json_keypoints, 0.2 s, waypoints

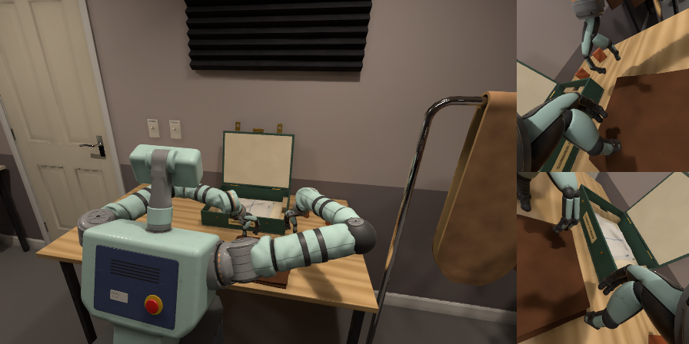R 510 -322 93, -10 -6 -99, 79 61 -11, 41, tips 12 12 104, 18 66 105, 3 66 106. L 437 -167 93, -4 -2 -100, -85 52 2, 41, tips 13 -12 105, 18 -66 106, 4 -66 105. Base. Camera -382 -394 703, 90 22 -37, 24 -97 1
{"right": {"points": [521.5, -314.4, 212.7, 485.8, -340.2, 97.0, 534.1, -303.1, 90.0], "thumb": [12.3, 12.2, 104.5], "index": [17.8, 66.0, 105.1], "middle": [3.4, 66.1, 105.6]}, "left": {"points": [441.1, -165.3, 213.2, 410.6, -151.5, 94.0, 463.0, -183.3, 92.7], "thumb": [12.5, -12.4, 104.8], "index": [17.6, -66.1, 105.5], "middle": [3.7, -66.4, 105.4]}, "base": [0.0, 0.0, 0.000]}

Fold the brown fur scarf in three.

{"right": {"points": [525.0, -308.4, 205.4, 483.2, -330.3, 90.9, 536.5, -300.4, 82.3], "thumb": [12.5, 12.6, 104.5], "index": [17.8, 66.2, 105.1], "middle": [3.4, 66.2, 105.6]}, "left": {"points": [466.2, -151.0, 206.1, 428.1, -139.1, 88.9, 484.5, -163.0, 84.2], "thumb": [12.6, -13.0, 104.8], "index": [17.5, -66.0, 105.6], "middle": [3.7, -65.7, 105.3]}}
